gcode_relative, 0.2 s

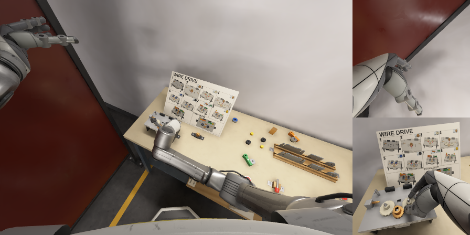R 609 28 106, 49 38 -78, 58 -82 -4, 13, tips 15 29 135, 17 66 136, 7 49 68, -11 46 61. L 552 291 635, 83 -56 -10, -56 -82 -7, 104, tips 9 10 133, 25 -112 135, 6 -113 135, -11 -113 131. Base. Camera 130 -1 781, 62 -3 -78, -5 -100 0

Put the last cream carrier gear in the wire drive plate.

T1 G91 G1 X0.0 Y0.1 Z0.5 A0.0 B0.0 C0.0 S0.0
T1 M100 (thumb) 0.0 -1.5 0.1
T1 M100 (index) -0.1 2.0 0.6
T1 M100 (middle) 0.1 -0.1 1.4
T1 M100 (ring) 0.0 0.0 1.2
